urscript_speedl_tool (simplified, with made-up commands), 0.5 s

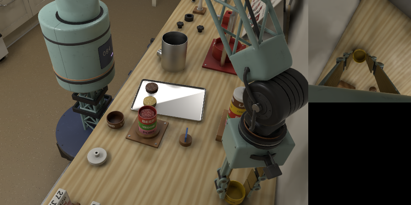R 219 692 370, 0 100 0, -100 0 -8, 57. Camera 734, 0 71 70, 100 -1 0

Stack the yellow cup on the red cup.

speedl(in_tool([-0.100, 0.088, -0.091, 0.01, 0.00, -0.44]), a=5)
rq_move(179)
